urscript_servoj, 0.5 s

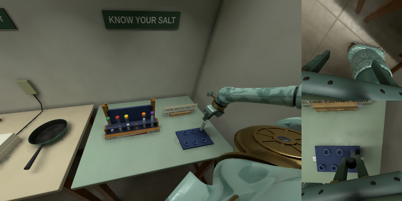R joints 72 112 -95 106 105 -59 24, 261 -610 942, 20 -5 -98, -25 -97 0, 22. L joints -11 9 -7 119 51 -126 55, 278 239 761, 0 0 -100, 0 -100 0, 110. Torso joints 367. Base. Head -38 37. Camera 125 -54 1418, 63 -49 -60, -61 -79 0
servoj([1.2639, 1.9581, -1.6587, 1.8535, 1.8388, -1.0317, 0.4253]) # right
rq_move(205) # right
servoj([-0.1948, 0.1619, -0.1178, 2.0749, 0.8975, -2.1983, 0.9593]) # left
rq_move(0) # left
set_torso([0.367])
set_base([0.000, 0.000, 0.0000])
set_head([-0.6565, 0.6428])

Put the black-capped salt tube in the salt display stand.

servoj([1.2435, 1.9461, -1.4159, 1.9976, 1.9063, -1.2886, 0.6899]) # right
rq_move(214) # right
servoj([-0.1943, 0.1598, -0.1160, 2.0794, 0.9007, -2.2059, 0.9621]) # left
set_torso([0.366])
set_base([0.000, 0.000, -0.0001])
set_head([-0.6553, 0.6439])
